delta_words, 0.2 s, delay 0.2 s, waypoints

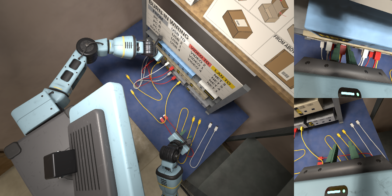R 228 1021 85, 58 65 49, 66 -2 -75, 33. L 84 1029 589, 37 87 32, 65 0 -76, 19. Base. Camera 1166, 0 96 28, 100 0 0

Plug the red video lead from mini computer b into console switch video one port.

R right 1 down 1 away 1 cw 1 L right 12 up 1 away 11 tipaway 1 close 18 B500500500
